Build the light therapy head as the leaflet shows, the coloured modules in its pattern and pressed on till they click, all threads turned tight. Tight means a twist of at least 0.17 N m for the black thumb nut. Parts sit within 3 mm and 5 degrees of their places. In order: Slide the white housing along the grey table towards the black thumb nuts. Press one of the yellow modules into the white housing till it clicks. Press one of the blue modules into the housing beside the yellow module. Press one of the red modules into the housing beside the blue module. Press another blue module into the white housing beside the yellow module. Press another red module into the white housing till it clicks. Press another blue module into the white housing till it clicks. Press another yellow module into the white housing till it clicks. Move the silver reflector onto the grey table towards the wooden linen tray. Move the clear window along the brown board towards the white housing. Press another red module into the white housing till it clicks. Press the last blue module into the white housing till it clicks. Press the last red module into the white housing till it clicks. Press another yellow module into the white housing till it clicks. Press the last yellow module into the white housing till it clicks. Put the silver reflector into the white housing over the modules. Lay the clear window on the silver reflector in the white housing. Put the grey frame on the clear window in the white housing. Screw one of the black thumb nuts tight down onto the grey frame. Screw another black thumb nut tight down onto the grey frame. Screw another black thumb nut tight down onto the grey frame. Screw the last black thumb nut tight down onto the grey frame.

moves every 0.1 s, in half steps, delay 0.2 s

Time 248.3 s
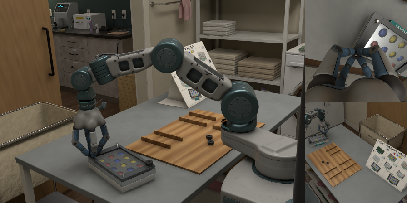C518 R439641543500600500522500402019t500482657i518500657m500519657r480500657e507558531

R500500500500622500500
R500500500500622500500
R500500500500624500500
R500500500500624500500e498498498
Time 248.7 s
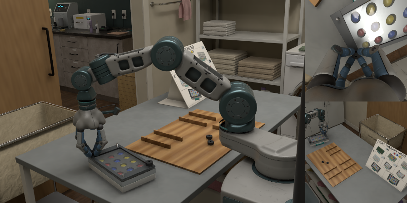C518 R439641542500600500438500422019t500482657i518500657m500519657r481500657e507556530

R500500500500624500500
R500500500500622500500
R500500500498622500500
R500500500498624500500
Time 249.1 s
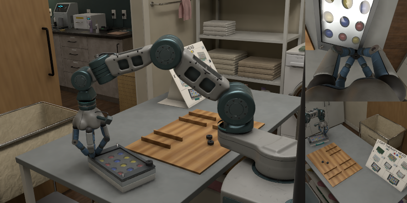C518 R439641542500600500400500500019t500482657i518500657m500519657r480500657e507555529

R500500500500624500500
R500500500500624500500
R500500500500622500500
R500500500500622500500
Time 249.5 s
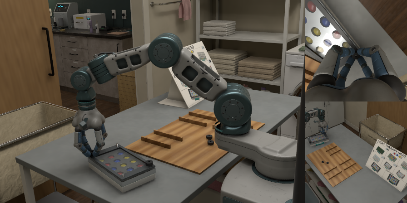C518 R438641542500600500438500578019t500482657i518500657m500519657r480500657e506553528

R500500500500624500500e498498498
R500500500500624500500
R500500500500622500500
R500500500500622500500
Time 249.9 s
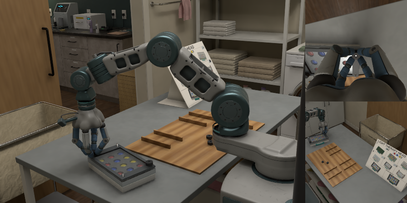C518 R438641543500600500523500597019t500482657i518500657m500519657r480500657e505552527

R500500500500624500500
R500500500500624500500
R500500500500602500500t500505498i492500497m500493497r507500497
R500498500500566500500t500501500i501500500m500501500r501500500
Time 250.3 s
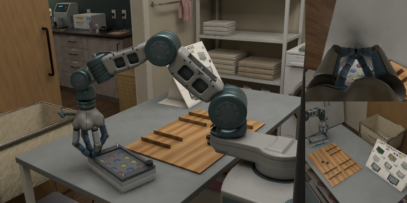C518 R438641543500600500590500543018t500482657i518500657m500519657r480500657e504551525

R500498500500506500500t500498500i502500500m500502500r498500500
R500496500500438500500t500496500i504500500m500504500r496500500
R502496500500394500500t500495499i504500499m500504499r495500499
R502496500500378500500t500497500
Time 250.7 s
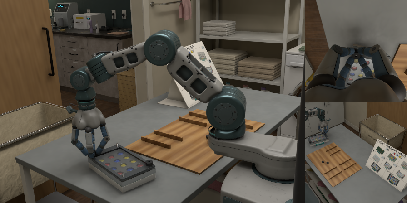C518 R438641543500600500599500515023t500480658i521500658m500522658r479500657e503550524

R500498500500376500500t500498500i503500500m500502500r499500500
R500500500500376502500t500499500e508508514
R500500500500376502500t500499500r500500501
R502500502500378500500
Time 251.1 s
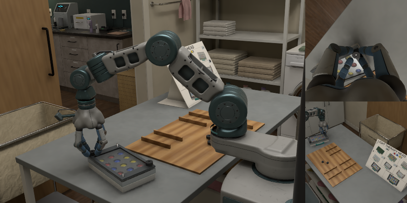C518 R438640542500600500551500586030t500476657i524500657m500525657r475500657e504551525

R500500500500378500500
R500502500500378500500
R500500500500376500500
R500500500500376500500
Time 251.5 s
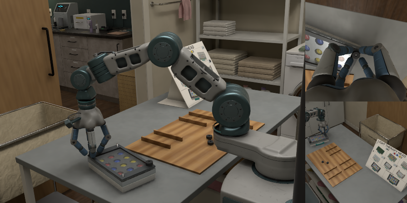C518 R438640543500600500465500594031t500475657i525500657m500525657r475500657e505552527

R500500500500378500500
R500500500500378500500e505510509
R500500500500376500500
R500500500500376500500
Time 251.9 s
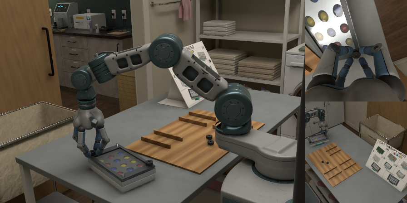C518 R438640543500600500405500531031t500475657i525500657m500525657r475500657e506553528

R500500500500378500500
R500500500500378500500
R500500500500378500500
R500498498502376500500
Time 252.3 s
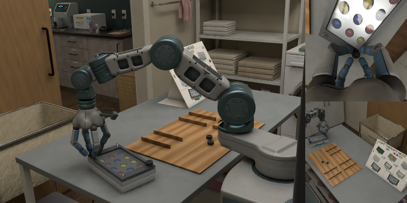C518 R438640543500600500416500445031t500475657i525500657m500525657r475500657e507555530

R500498500502376500500e508512503
R500500500500378500500
R502502502500378500500
R500500500500378500500
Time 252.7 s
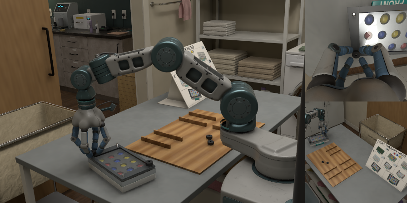C518 R439640543500600500491500400031t500475657i525500657m500525657r475500657e507557531

R500500498500376500500
R500502500500376500500
R500502500500398500500t500504500i495500500m500495500r505500500
R500502500500434500500
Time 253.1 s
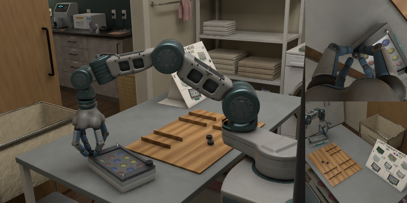C518 R439640543500600500573500431031t500475657i525500657m500525657r475500657e508559531

R500502500500468502500t500504500i495500500m500495500r505500500
R500502500500488502500t500504500i495500500m500495500r505500500
Rt500504500i500500499m500501500r502500500
Rt500501499i496500498m500497498r504500498
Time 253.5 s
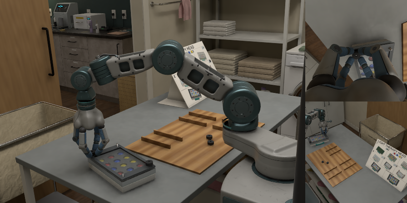C518 R438641543500600500595500468023t500479657i521500658m500521658r479500658e508559532

Rt500505497i490500495m500491495r509500495
Rt500507496i485500493m500486493r513500493
Rt500506497i489500495m500489495r510500495
R500498500500526500500t500509496i483500492m500484493r516500492
R500498500500570500500t500514493i476500487m500477488r523500487
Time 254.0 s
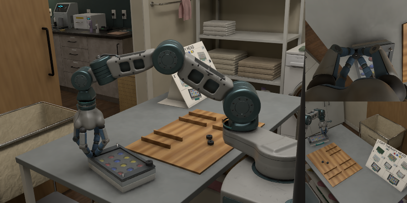C518 R438641543500600500595500468020t500481657i519500657m500519657r481500657e508559532

R500498500500602500500t500516492i474500485m500475486r526500485e498500500
R500498500500612500500t500518490i471500482m500472483r529500482
R500498500500614500500t500520488i468500479m500469480r531500479
R500498500500616500500
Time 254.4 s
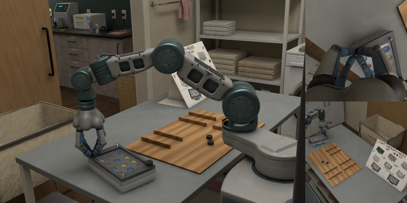C518 R438641543500600500573500432018t500482656i518500657m500518657r482500657e508559531

R500498500500616500500t500519489
R500498500500614500500r531500480
R498498500500614500500
R498498500500614500500
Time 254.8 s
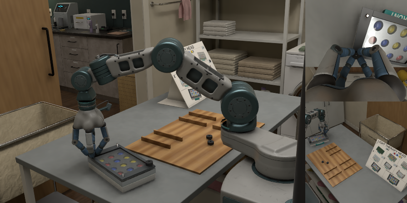C518 R438641543500600500498500400017t500482656i518500657m500518656r482500656e507557531

R498498500500616500500e498498498
R498498500500616500500
R498498500500614500500
R498498500500614500500
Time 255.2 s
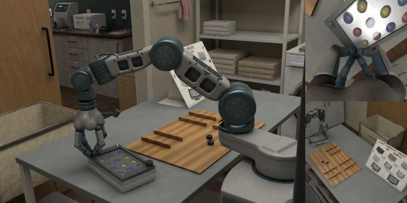C518 R438641543500600500424500434017t500482656i518500657m500518656r482500657e507556530

R498498500500616500500
R498498502500616500500
R498498502500616500500
R498498502500616500500
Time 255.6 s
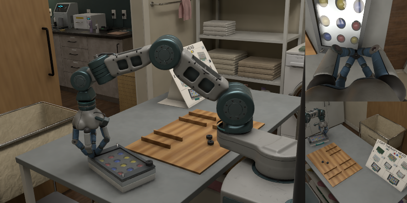C518 R438641543500600500401500512017t500482656i518500657m500518656r482500657e506555529

R500498502500616502500e500496500
R500498502500616502500
R500498502500616500500
R500498502500616500500
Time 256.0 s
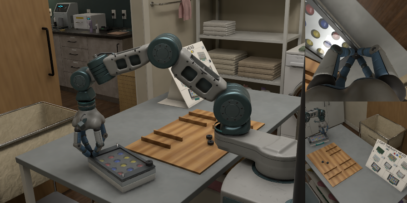C518 R438641543500600500442500581017t500482656i518500657m500518656r482500657e505553528

R500498502500592500500
R500498502500548500500
hold
hold
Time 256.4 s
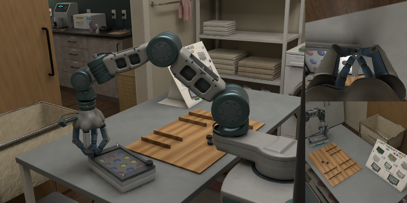C518 R438641543500600500515500599018t500482656i518500657m500518656r482500657e505552527

Rt500515492i475500485m500476486r524500485
Rt500505498i491500496m500492496r509500496
Rt500499500i501500500m500501500r499500500
Rt500497500i503500500m500503500r497500500
R500498500t500496500i504500500m500504500r496500500
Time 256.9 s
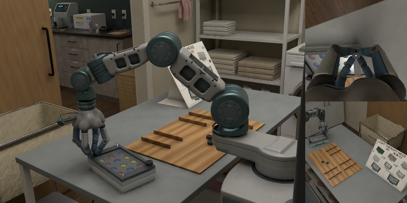C518 R438641543500600500520500598020t500481657i519500657m500519657r481500657e505552527

hold
hold
Rt500499500i503500500m500503500r498500500
R502496500500498500500t500496500i505500500m500505500r496500500
R508474501500486500500r496500500
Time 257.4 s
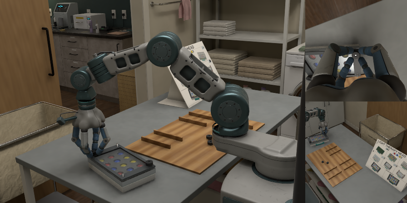C518 R438641543500600500521500598028t500476657i523500657m500523657r477500657e505552527

R523454506500472500500
R564458519500466500500t500498501r498500500
R604474532500464500500i501500500
R625488538500464500500
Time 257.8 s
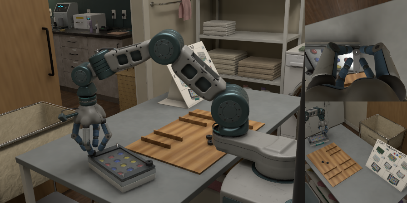C518 R440636543500600500511500599036t500473657i528500657m500528657r473500657e508549527

R628496536500464498500
R628500534498466498500e603466524
R630500537498466498500
R632498537498464498500
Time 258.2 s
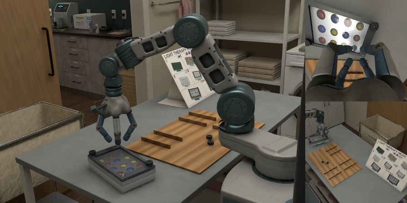C518 R464633550499600501485499599038t500471658i528500657m500528657r472500657e528539530

R628500534498464498500
R626500534500464498500
R629500539500466498500
R629500539498466498500
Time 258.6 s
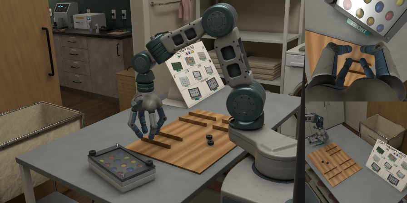C518 R491633557499600500460500592038t500471658i528500657m500528657r472500657e550533533

R628500536498466498500
R626500536500464498500
R624500534500464498500
R610506531500466498500
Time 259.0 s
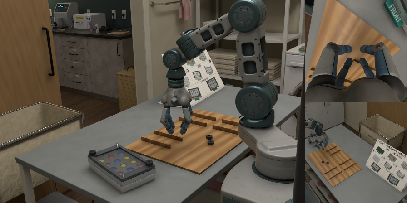C518 R518633565499600500438500579038t500471658i528500657m500528657r472500657e571530533

R593512528500468500500
R566520519500478498500
R543522511
R517516505
